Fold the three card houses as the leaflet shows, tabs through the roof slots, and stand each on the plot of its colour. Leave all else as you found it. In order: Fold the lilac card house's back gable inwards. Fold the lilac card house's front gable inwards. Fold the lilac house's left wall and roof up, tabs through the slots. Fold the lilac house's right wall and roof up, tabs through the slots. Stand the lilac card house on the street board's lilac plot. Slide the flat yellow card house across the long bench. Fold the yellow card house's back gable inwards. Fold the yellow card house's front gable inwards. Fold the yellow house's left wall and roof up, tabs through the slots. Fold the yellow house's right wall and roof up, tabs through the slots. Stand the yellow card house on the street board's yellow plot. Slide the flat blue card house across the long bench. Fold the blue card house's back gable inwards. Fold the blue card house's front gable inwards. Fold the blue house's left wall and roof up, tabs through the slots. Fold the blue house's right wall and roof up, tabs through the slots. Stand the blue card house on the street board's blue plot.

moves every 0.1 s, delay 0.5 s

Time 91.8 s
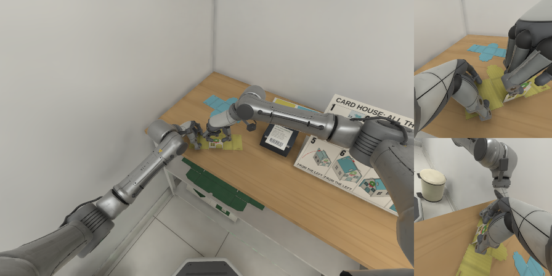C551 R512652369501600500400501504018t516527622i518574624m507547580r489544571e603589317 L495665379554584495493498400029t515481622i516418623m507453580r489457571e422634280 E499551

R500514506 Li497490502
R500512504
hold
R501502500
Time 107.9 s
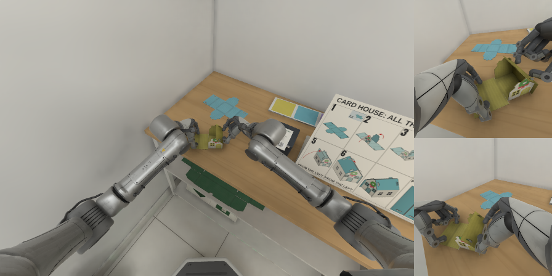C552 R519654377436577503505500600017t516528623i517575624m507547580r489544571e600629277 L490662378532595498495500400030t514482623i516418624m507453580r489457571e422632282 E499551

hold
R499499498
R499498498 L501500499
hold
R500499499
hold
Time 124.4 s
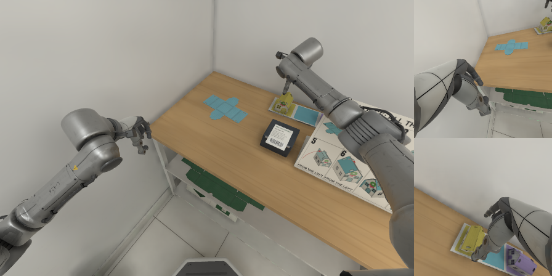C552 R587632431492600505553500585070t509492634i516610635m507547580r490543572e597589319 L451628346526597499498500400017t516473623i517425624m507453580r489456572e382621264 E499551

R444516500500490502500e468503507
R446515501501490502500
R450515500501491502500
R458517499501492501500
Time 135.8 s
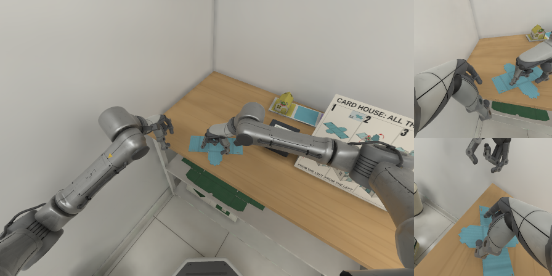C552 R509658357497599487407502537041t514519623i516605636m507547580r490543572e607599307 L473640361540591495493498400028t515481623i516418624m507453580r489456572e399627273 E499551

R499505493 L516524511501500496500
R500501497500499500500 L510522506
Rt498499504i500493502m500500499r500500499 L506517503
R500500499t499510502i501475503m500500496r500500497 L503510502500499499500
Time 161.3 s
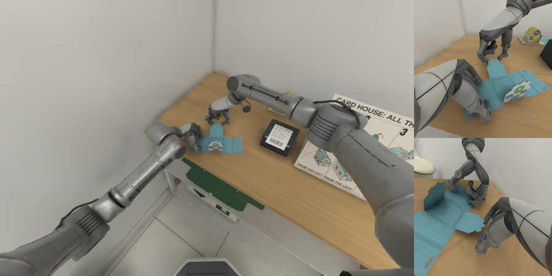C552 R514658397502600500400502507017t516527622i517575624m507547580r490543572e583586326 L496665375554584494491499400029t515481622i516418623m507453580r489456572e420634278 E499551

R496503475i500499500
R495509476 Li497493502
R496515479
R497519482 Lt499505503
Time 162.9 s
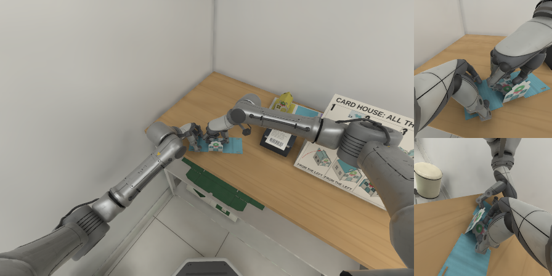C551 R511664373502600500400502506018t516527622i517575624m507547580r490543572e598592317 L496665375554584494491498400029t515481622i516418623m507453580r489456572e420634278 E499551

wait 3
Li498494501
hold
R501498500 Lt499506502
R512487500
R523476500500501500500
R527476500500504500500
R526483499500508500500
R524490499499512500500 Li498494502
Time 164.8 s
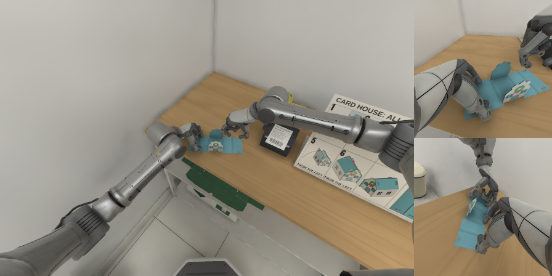C551 R532652373502600500406502534018t516527622i517575624m507547580r490543572e619585308 L495665375554584494491498400029t515481622i516418623m507453580r489456572e420634278 E499551

hold
R508502500500513500500 L499509497
R516505499500526501500 L499505497
R517506498501530501500 L499505497
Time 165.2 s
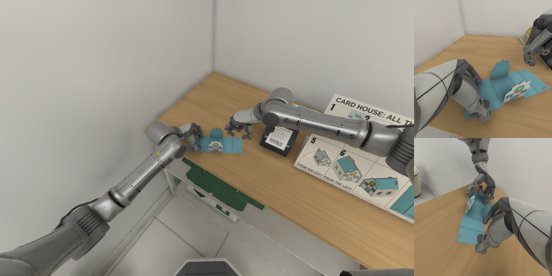C551 R534652373502600500407501537018t516527622i517575624m507547580r490543572e620585307 L495665375554584494491498400029t514481622i516418624m507453580r489456572e420634278 E499551

R514506498501531501500 Lt499500500i499500500m500500499r500500499
R509508498501531500500 L499505498t500495499i501505499m500500497r500500497
R506510498501531500500 Lt500491498i501509498m500500496
R503511499501531500500 Lt500491498i501510498r500500497
R502510499501530499500 Lt500494499i501505498m500500497r500500497
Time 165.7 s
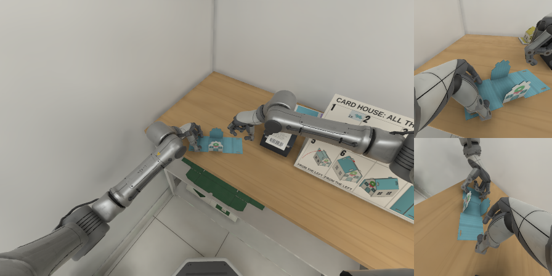C552 R538653372501600499419501558018t516527622i517575624m507547580r490543572e623591299 L495665375554584494491498400029t514481623i516418624m507453580r489456572e420634277 E499551

R502510498501530499500 Lt499500500i500499500m500500497r500500497
R501510498501530499500 Lt499503501i499496501m500500497r500500497
R501509499500524499500 Lt499504501i499495501m500500497r500499497
R501506499500516499500 Lt499505501i499495501
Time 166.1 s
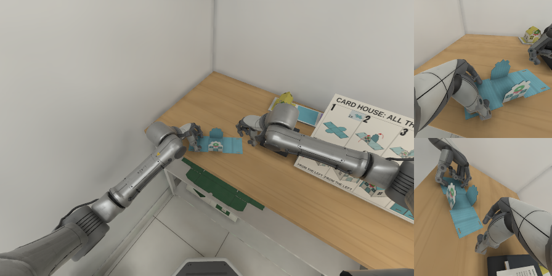C552 R542657372499600500453500589018t516527622i517575624m507547580r490543572e620606290 L495665374554584493491498400022t515476622i517423623m507453577r489456569e420634277 E499551

R500502499500508499500 Lt499505501i499495501m500499500r500499500
R500501499500503499500 Lt499505501m500500502r500500502
Li499496501m500500503r500500503
R499500499 Lm500501503r500501503
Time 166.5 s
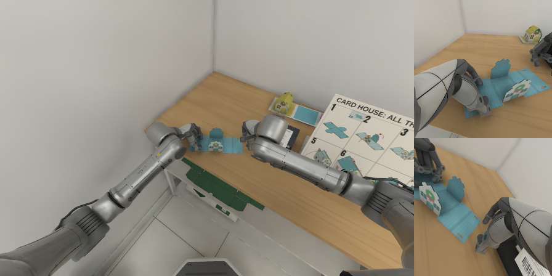C552 R543661371499600500495500600018t516527622i517575624m507547580r490543572e610618286 L495666374554584493491498400018t516473621i518425622m507453574r489456565e420634277 E499551

Lt499504501m500500503
Lr500501502
R499499499 Lm500500502
Li499497501
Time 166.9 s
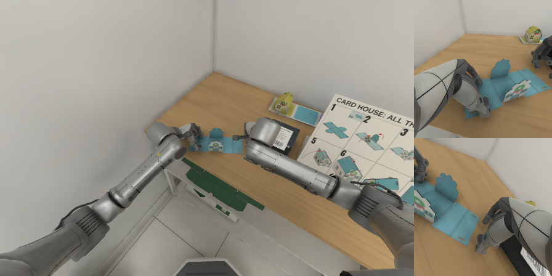C552 R544662372500600500506500600018t516527622i517575624m507547580r490543572e608619286 L495666374554584493491498400022t515476621i517423622m507453574r489455565e420634277 E499551

R499499499 Lr500500501
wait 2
R484490511501500514500 Lm500500501
R468481523502500528500e492503503 Lr500500501
R462480525503500531500e488505504
R463483521503500527500
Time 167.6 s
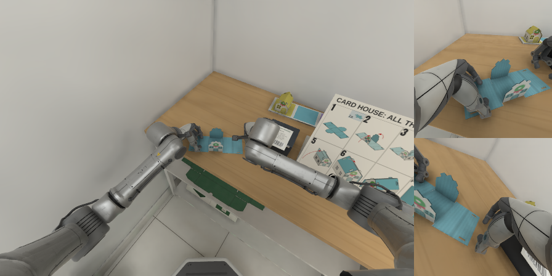C552 R543662371500600500506500600018t516527622i517575624m507547580r490543572e607620286 L495666374554584493491498400023t515476621i517422622m507453578r489457569e420634277 E499551

R464487515502500520500
R465492510501500513500
R466496506
R470498503501501502500
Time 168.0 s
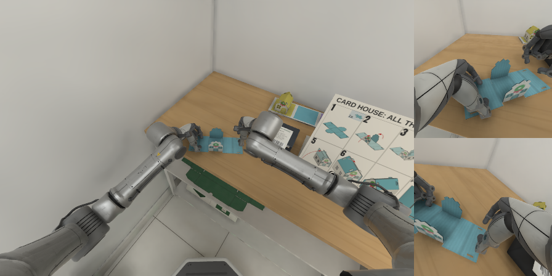C552 R531657379469595502506500600018t516527622i517575624m507547580r490543572e604621287 L495666374554584493491498400023t515477621i517422622m507453579r489457570e420634277 E499551

R481499502
R494499502
R500499502
R501499502
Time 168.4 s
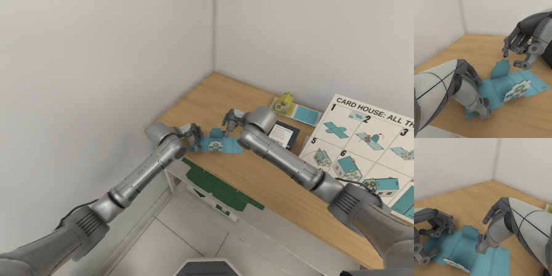C552 R515653384451587503506500600018t516527622i517575624m507547580r490543572e595624290 L495665374554584493491498400023t515477621i517422622m507453579r489457570e420634277 E499551

hold
hold
R499499498
R499499495
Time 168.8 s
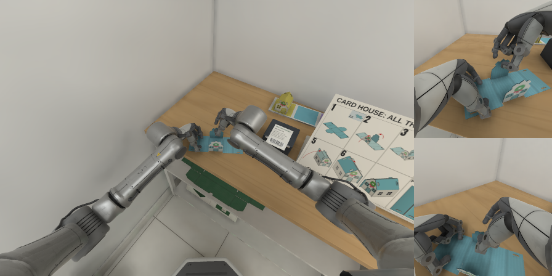C552 R511653386450587504507500600018t516527622i517575624m507547580r490543572e591625291 L495665374554584493491498400023t515477621i517422622m507453579r489457570e420634277 E499551

hold
R500500498
hold
hold
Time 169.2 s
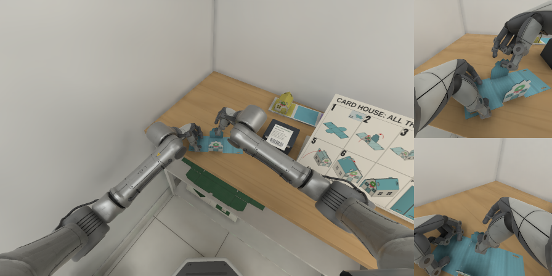C552 R511652386450587504507500600018t516527622i517575624m507547580r490543572e591625291 L495665374554584493491498400023t515477621i517422622m507453579r489457570e420634277 E499551

R519499498
R537499495500500498500e529491493
R543500490499500492500
R541502486499500485500
R538503480498500478500
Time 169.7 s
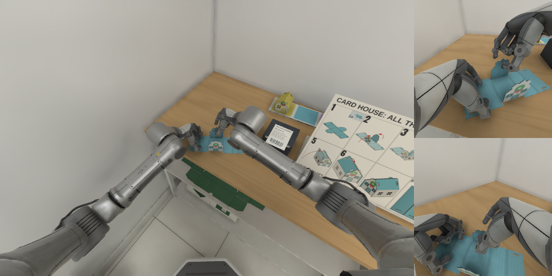C552 R511653385450587504507500600018t516527622i517575624m507547580r490543572e591625290 L495665374554584493491498400023t515477621i517422622m507453579r489457570e420634277 E499551

R534505476498500473500
R529509478498499473500
R524514482498499478500
R513516489498500487500
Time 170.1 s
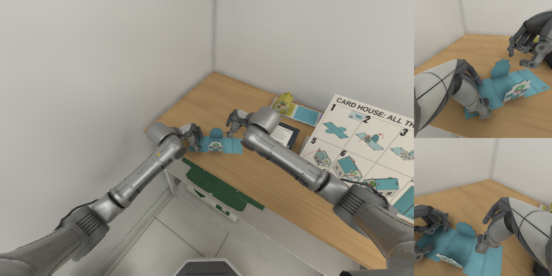C552 R528653381461592503507499600018t516527622i517575624m507547580r490543572e603621287 L495666374554584493491498400023t515477621i517422622m507453579r489457570e419634277 E499551

R504517496499500494500e497501502
R497516499499500493500
R494513500499500489500
R493509500499500492500
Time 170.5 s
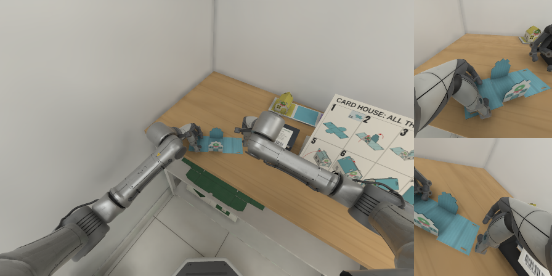C552 R542658372495600501506499600018t516527622i517575624m507547580r490543572e609618286 L495666374554584493491498400023t515477621i517421622m507453579r489457570e420634277 E499551

R494506500500500497500
R494503499
R494502499
R496500499
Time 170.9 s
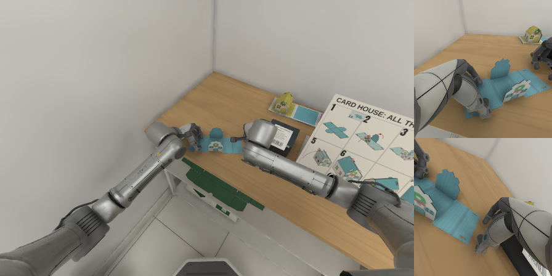C552 R543665371508600500506500600018t516527622i517575624m507547580r490543572e605619288 L495666375554584493491498400023t515477621i517421622m507453579r489457570e420634277 E499551

R498497499
R498492499500500503500
R497487500500500505500
R497489499500500504500
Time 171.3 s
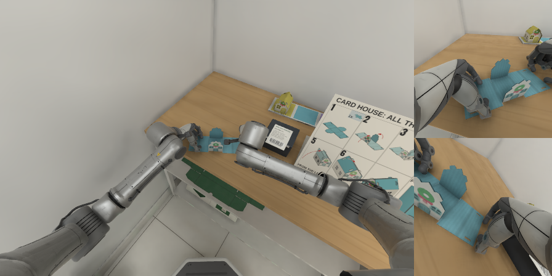C552 R541666372510599500507499600017t516527622i517574623m507547580r490543572e602620290 L495666375554584494491498400024t515477621i517421622m507453579r489457570e420634277 E499551

Ri500500499
hold
R498499500
R497498500500499501500 L500503498
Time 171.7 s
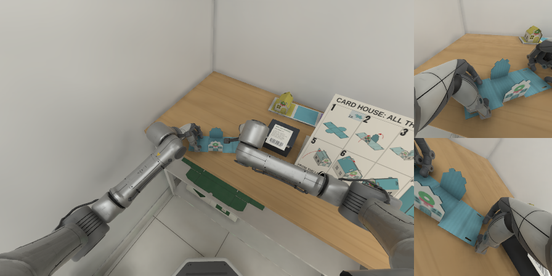C552 R540663372507600500507500600018t516527622i517574624m507547580r490543572e603620289 L495666375554584493491498400024t515477621i517421622m507453579r489457570e420634277 E499551

R494489500501499505500 L500504498
R490480499501500508500i500499500 L500505498
R487478499500500507500e500496505 L500507498
R486479500500500505500e497495509
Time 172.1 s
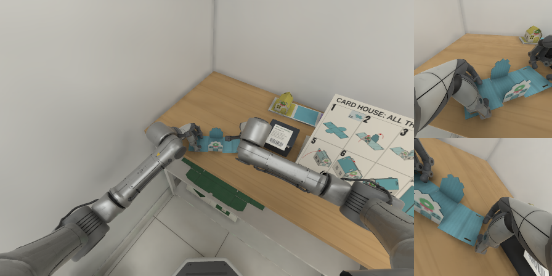C552 R540662371506600500507500600018t516527622i517575623m507547580r490543572e603620289 L495666375554584493491498400024t515477621i517421622m507453579r489457570e420634277 E499551

R484480501500500503500
R481482502 L499508499
R478485502
R476488501 L499507498
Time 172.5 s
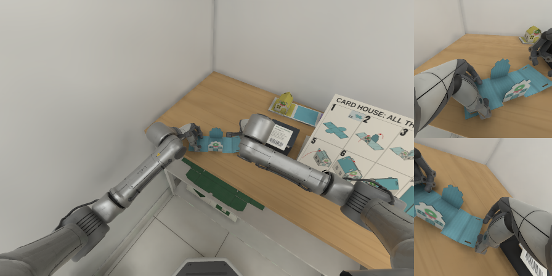C552 R537656372498600500506500600017t516527622i517574623m507547580r490543572e604619290 L495666375554584494491498400024t515477621i517421622m507453579r489457570e420634277 E499551

R476492501
R476495501
R483502501501500504500
R490507501501500508500
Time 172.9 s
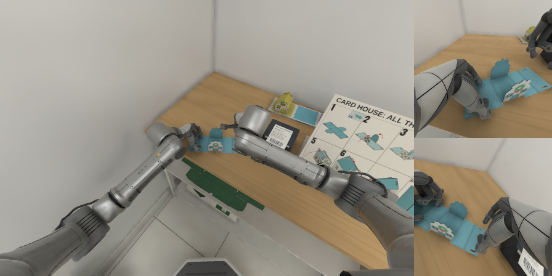C552 R529648373495600501507500600017t516527622i517574623m507547580r490543572e599618295 L495666375554584494491498400024t515478621i517421622m507453579r489457570e420634278 E499551

R494508500501500512500e506507488
R495507499501500515500
R496506500501500517500
R498506500501500517500
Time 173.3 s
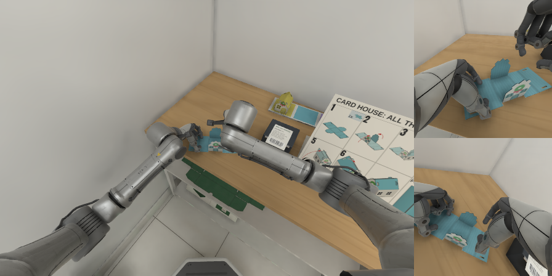C552 R519647373493600501507500600017t516527622i517574623m507547580r490543572e592619298 L496666375554584494491498400024t515478621i517421622m507453579r489457570e420634277 E499551

R499506499502500516500
R500506499502500516500
R501505500501500517500
R501504500501500516500
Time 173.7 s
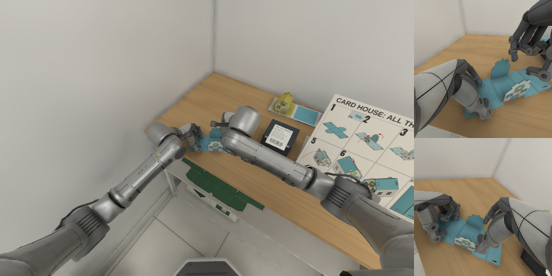C552 R516650373473596502506500600017t516527622i517574623m507547580r490543572e594623292 L495666375554584494491498400024t515478621i517421622m507453579r489457570e420634277 E499551

R501502500501500510500
hold
R499500499
hold
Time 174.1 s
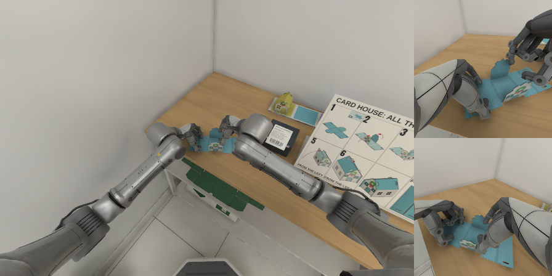C552 R515652373450587503506500600017t516527622i517574623m507547580r490543572e598627283 L495666375554584494491498400024t515478621i517421622m507453579r489457570e420634278 E499551

hold
R503494500500500496500
R506488500500500491500
R508485499499500489500
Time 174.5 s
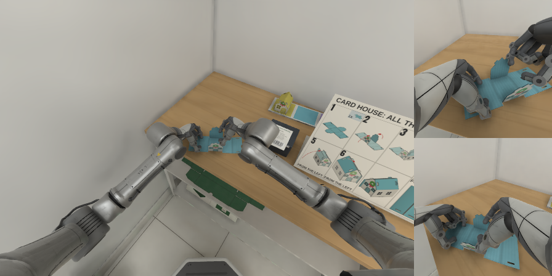C552 R515652373443582504506500600017t516527622i517574623m507547580r490543572e599629280 L495666375554584494491498400024t515478621i517421622m507453579r489457570e420634278 E499551

R510486499499500488500
R515486499499500486500e509484518
R519487499499500485500e511482518
R522490499499499484500
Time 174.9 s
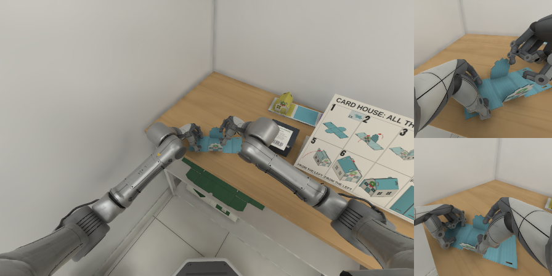C552 R516650373448585504506499600017t516527622i517574623m507547580r490543572e599627282 L495666375554584494491498400024t515478621i517421622m507453579r489457570e420634278 E499551

R524492498499496484500
R522494498499492486500
R518496499500489489500
R514499499501486492500
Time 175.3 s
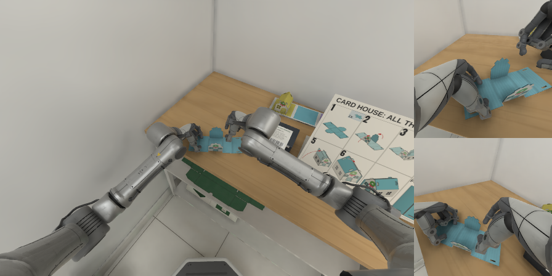C552 R523645373466594503506499600017t516527622i517574623m507547580r490543572e603621288 L495666375554584494491498400024t515478621i517421622m507453579r489457570e420634278 E499551

R511501499501483494500
R511501499501482494500
R511500500501483494500
R509500499501485495500
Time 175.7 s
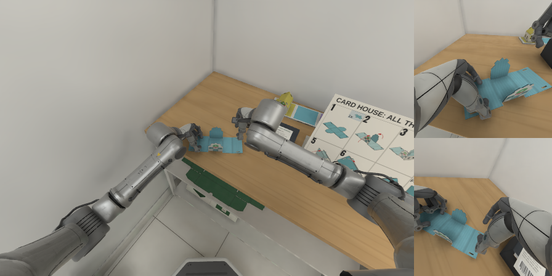C552 R532642372484599501498499600017t516527622i517574623m507547580r490543572e608615292 L495666375554584494491498400024t515478621i517421622m507453579r489457570e420634278 E499551

R508501499500487496500
R506500499500490497500
R503500500500494498500
hold
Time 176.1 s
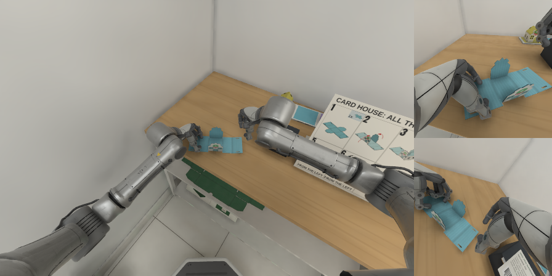C552 R539643372495600500470498595017t516527622i517574623m507547580r490543572e617606292 L495666375554584494491498400024t515478621i517421622m507453579r489457570e420634277 E499551

R500500500
hold
hold
hold
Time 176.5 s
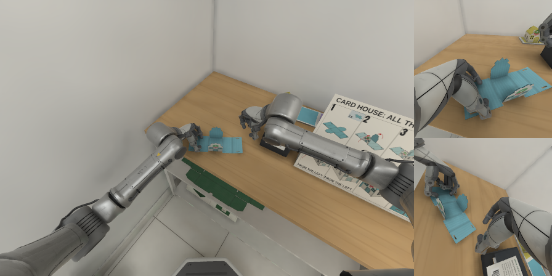C552 R542643372500600500456500590017t516527622i517574623m507547580r490543572e621602293 L495666375554584494491498400024t515478621i517421622m507453579r489457570e420634277 E499551

R489505495498509510500
R478512491496519520500
R474515488496523523500e480541473
R473515488496523523500e476542470
R473514490496520521500e472540472
R472513492497517517500e469536475
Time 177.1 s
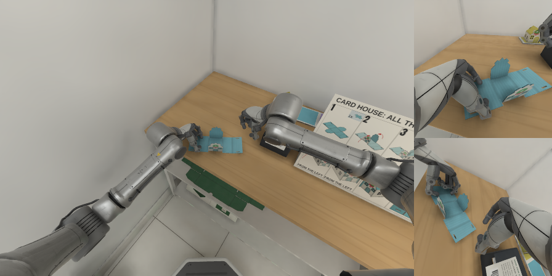C552 R541643372499600500457499590017t516527622i517574623m507547580r490543572e620604291 L495666375554584494491498400024t515478621i517421622m507453579r489457570e420634277 E499551

R471509494498512512500e469527485
R470505497499507507500e470519495
R469503500500503503500e472512503
R470500501e475507508
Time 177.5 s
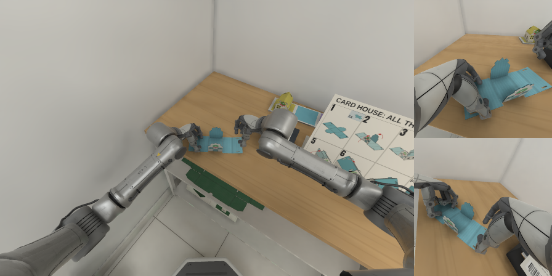C552 R529650367464593499490497599017t516527622i517574623m507547580r490543572e610622279 L495666375554584494491498400024t515478621i517421622m507453579r489457570e420634278 E499551

R482499504e484503509
R494500506e494500507
R500500507e498498507
R501499507e499497506
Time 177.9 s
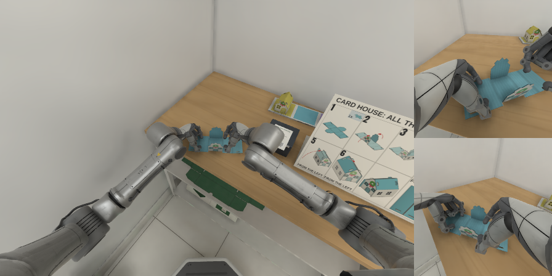C552 R516653365450587503506500600017t516527622i517574623m507547580r490543572e598631276 L495666375554584494491498400024t515478621i517421622m507453579r489457570e420634278 E499551

hold
hold
R500500497
R499500496
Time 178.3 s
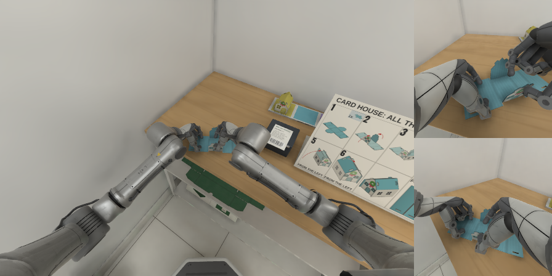C552 R510653367450587503506500600017t516527622i517574623m507547580r490543572e594631279 L495666375554584494491498400024t515478621i517421622m507453579r489457570e420634278 E499551

R499500497
hold
hold
R517500498
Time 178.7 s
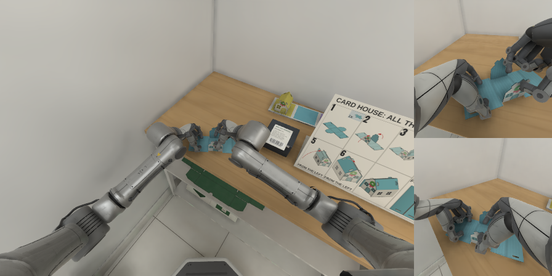C552 R510653369450587503506500600017t516527622i517574623m507547580r490543572e594631279 L495666375554584494491498400024t515478621i517421622m507453579r489457570e420634278 E499551

R533499499
R536499507
R527500517
R512500527
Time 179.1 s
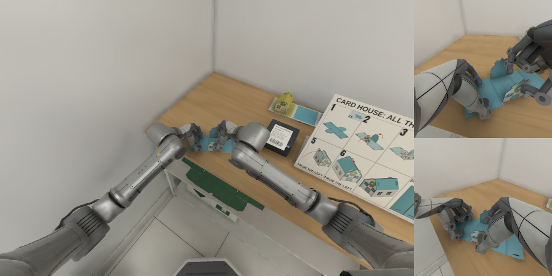C552 R510653368450587503506500600017t516527622i517574623m507547580r490543572e594631279 L495666375554584494491498400024t515478621i517421622m507453579r489457570e420634278 E499551

R499499531
R486499522e486495522
R477499510e482500515
R472499503e478504510
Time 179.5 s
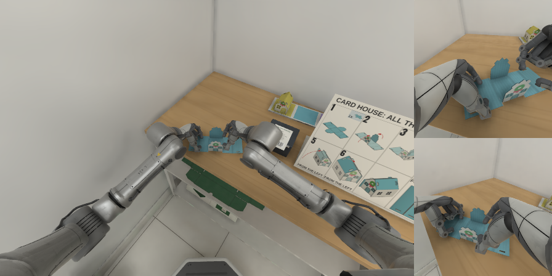C552 R521653370450586503506500600017t516527622i517574623m507547580r490543572e602628277 L495666375554584494491498400024t515478621i517421622m507453579r489457570e420634278 E499551

R473499500e478504508
R483499498e487503504
R494500496
R499500494
